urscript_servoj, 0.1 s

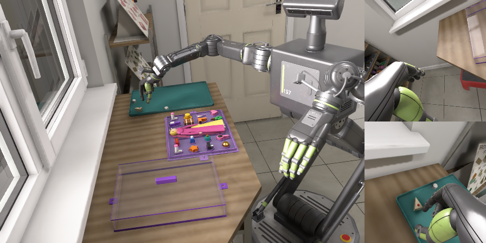R joints 101 91 -103 94 52 -77 99, 415 -642 81, 24 2 -97, 7 -100 0, 15, tips 15 26 124, 15 69 125, 7 43 74, -10 40 66, -21 39 60. L joints 102 67 -72 116 79 -90 47, 454 287 242, 0 0 -100, -100 0 0, 96, tips 15 12 123, 21 -106 124, 4 -106 125, -13 -107 122, -28 -104 102. Torso joints 302. Base. Camera 1033 702 762, -45 -75 -49, -82 56 -11
servoj([1.7586, 1.5905, -1.7948, 1.6422, 0.9034, -1.3407, 1.7254]) # right
rq_move(214) # right
set_thumb([0.015, 0.026, 0.124]) # right
set_index([0.015, 0.069, 0.125]) # right
set_middle([0.007, 0.043, 0.074]) # right
set_ring([-0.010, 0.040, 0.066]) # right
set_little([-0.021, 0.039, 0.060]) # right
servoj([1.7731, 1.1774, -1.2510, 2.0292, 1.3824, -1.5622, 0.8247]) # left
rq_move(0) # left
set_thumb([0.015, 0.012, 0.123]) # left
set_index([0.021, -0.106, 0.124]) # left
set_middle([0.004, -0.106, 0.125]) # left
set_ring([-0.013, -0.107, 0.122]) # left
set_little([-0.028, -0.104, 0.102]) # left
set_torso([0.302])
set_base([0.000, 0.000, 0.0000])

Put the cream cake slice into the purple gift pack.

servoj([1.7295, 1.4948, -1.7888, 1.5369, 0.8934, -1.4602, 1.9536]) # right
rq_move(216) # right
set_thumb([0.015, 0.025, 0.124]) # right
set_index([0.015, 0.068, 0.125]) # right
set_base([0.000, 0.000, 0.0001])
